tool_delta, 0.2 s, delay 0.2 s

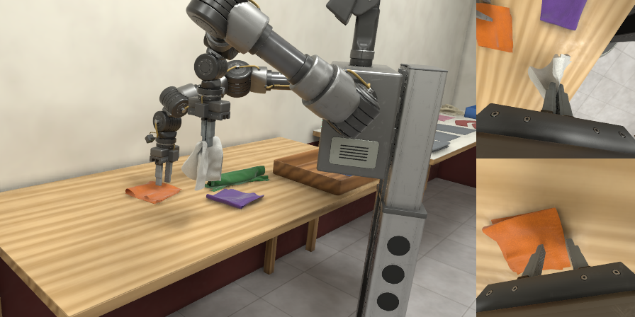R -225 517 1432, -3 100 -6, 43 7 90, 43. L -65 306 1185, 0 100 0, 85 0 -52, 3. Base. Camera 1346, 2 28 96, 100 -7 0

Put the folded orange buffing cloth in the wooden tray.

R500501507 L500500500500500500497 B500500500
